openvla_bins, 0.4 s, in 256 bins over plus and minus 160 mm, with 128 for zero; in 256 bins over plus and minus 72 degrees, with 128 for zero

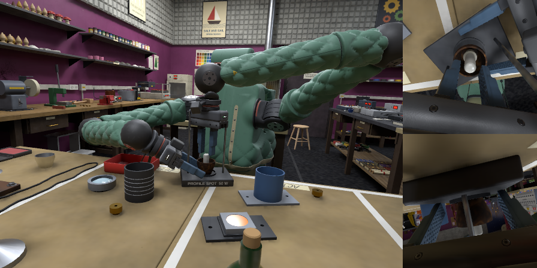R -9 105 726, 85 49 21, -12 -20 97, 80. L 16 48 717, -4 98 19, -78 -15 60, 29. Base. Camera 280, 4 -98 -19

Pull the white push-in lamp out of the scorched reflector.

128 128 128 128 128 128 184 128 140 131 128 128 128 66 128 128 128
